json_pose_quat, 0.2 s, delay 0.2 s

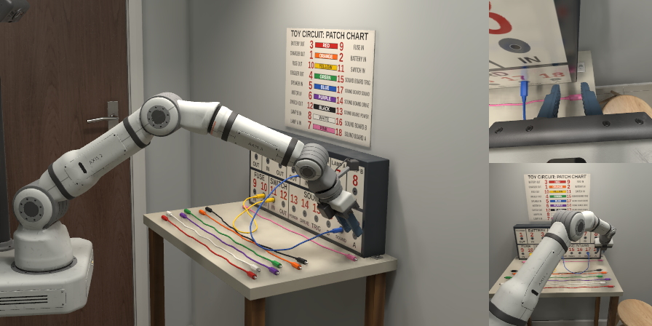R 833 -152 79, 54 20 -82, 35 -94 0, 32. Base. Camera 327 -1771 592, 14 97 -20, 99 -14 1
{"arm": {"position": [0.833, -0.152, 0.079], "rotation": [0.054, -0.938, -0.169, -0.297], "gripper": 0.032}, "base": [0.000, 0.000, 0.000]}

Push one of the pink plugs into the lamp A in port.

{"arm": {"position": [0.836, -0.156, 0.066], "rotation": [0.057, -0.936, -0.169, -0.302]}}
